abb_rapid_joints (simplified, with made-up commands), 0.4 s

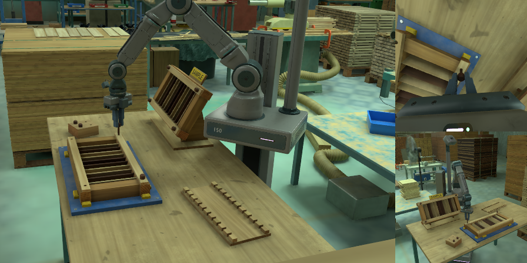R joints 77 41 13 104 -15 36 50, 262 -467 119, 0 0 -100, -96 26 0, 16. Torso joints 614. Base. Camera 1730 534 754, -86 -38 -35, -42 91 4
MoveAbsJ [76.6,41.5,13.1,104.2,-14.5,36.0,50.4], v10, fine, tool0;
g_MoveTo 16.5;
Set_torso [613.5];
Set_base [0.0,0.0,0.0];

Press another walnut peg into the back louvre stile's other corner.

MoveAbsJ [76.1,43.0,12.5,104.2,-14.8,34.4,50.6], v40, fine, tool0;
g_MoveTo 0.5;
